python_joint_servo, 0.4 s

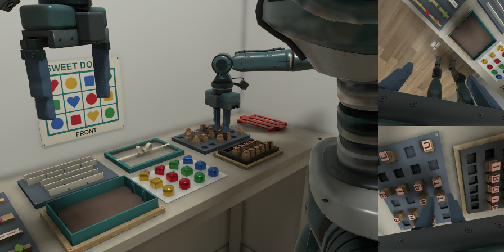R joints -12 54 1 102 53 -87 -52, 328 -449 62, -1 0 -100, -87 49 1, 27. L joints 88 47 -83 120 -89 95 -107, 384 162 296, 0 0 -100, 0 -100 0, 110. Torso joints 509. Base. Camera 91 515 398, 32 -89 -32, -94 -34 -1
right.servo_j([-0.210, 0.937, 0.025, 1.782, 0.919, -1.515, -0.906])
right.gripper.move(0.027)
left.servo_j([1.528, 0.819, -1.452, 2.091, -1.554, 1.661, -1.870])
left.gripper.move(0.110)
torso.move(0.509)
base.move(0.000, 0.000, 0.000)

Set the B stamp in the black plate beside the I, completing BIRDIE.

right.servo_j([0.285, 0.829, -0.226, 1.376, 0.850, -1.558, -1.057])
left.servo_j([1.528, 0.819, -1.451, 2.091, -1.552, 1.662, -1.871])
torso.move(0.508)
